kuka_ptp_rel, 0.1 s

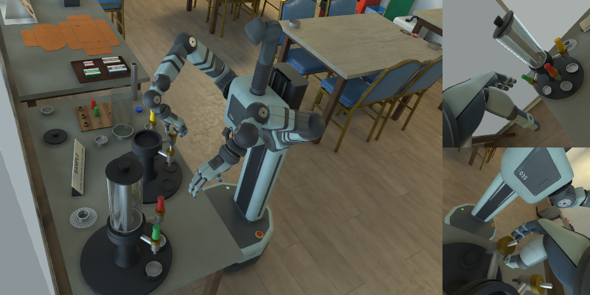R joints 136 8 42 88 12 -81 -133, 407 -29 961, -1 0 -100, -92 40 0, 40, tips 8 15 104, 20 67 105, 6 67 105, -8 34 55. L joints 168 41 27 79 64 -34 -58, 504 401 1138, 0 -1 -100, -100 -6 1, 81, tips 13 10 103, 18 -89 104, 3 -89 105, -11 -90 102. Torso joints 624. Base. Camera 918 996 1939, -45 -60 -66, -87 47 16

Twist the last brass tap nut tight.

R: PTP_REL {A1 -0.13, A2 -0.14, A3 0.02, A4 -0.22, A5 0.00, A6 -0.08, A7 0.04}
R: GRIP(42.8)
R: SET_thumb({thumb_x 1.9, thumb_y 0.4, thumb_z 0.1})
L: PTP_REL {A1 -0.15, A2 0.02, A3 -0.06, A4 -0.18, A5 -0.09, A6 -0.04, A7 -0.10}
